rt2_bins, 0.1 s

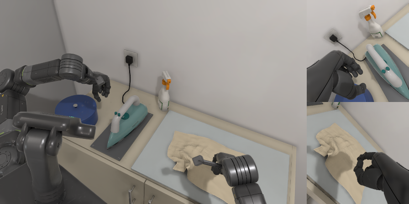R 449 -301 141, -5 -2 -100, 94 34 -5, 0, tips 33 78 94, 28 110 122, 5 40 64, -10 38 59, -22 37 55. L 449 229 222, 0 0 -100, -100 -9 0, 22, tips 15 -25 124, 21 -62 126, 4 -63 126, -12 -64 122, -27 -72 110. Camera -12 -327 836, 62 41 -68, 58 -81 4

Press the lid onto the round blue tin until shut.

0 128 128 128 128 128 128 255 128 128 128 128 128 128 128 128 128 128 128 128 128 128 128 128 110 128 128 128 125 222 128 127 128 128 130 128 128 129 128 128 129 128 128 130 128
